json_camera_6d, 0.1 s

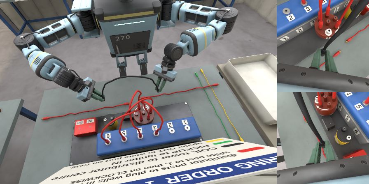R -199 32 704, 62 46 63, -7 84 -54, 14. L 113 -18 718, -26 84 47, -80 -46 38, 14. Base. Camera 765, -4 -54 -84
{"right": {"position": [-0.199, 0.032, 0.704], "rotation": [0.779, -0.295, -0.553, -0.071, 0.836, -0.545], "gripper": 0.014}, "left": {"position": [0.113, -0.018, 0.718], "rotation": [-0.541, 0.278, -0.794, -0.799, -0.464, 0.382], "gripper": 0.014}, "base": [0.000, 0.000, 0.000]}

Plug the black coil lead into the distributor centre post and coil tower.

{"right": {"position": [-0.197, 0.054, 0.682], "rotation": [0.719, -0.312, -0.621, -0.099, 0.838, -0.536], "gripper": 0.000}, "left": {"position": [0.073, 0.004, 0.696], "rotation": [-0.417, 0.237, -0.878, -0.873, -0.373, 0.314], "gripper": 0.000}, "base": [0.000, 0.000, 0.000]}
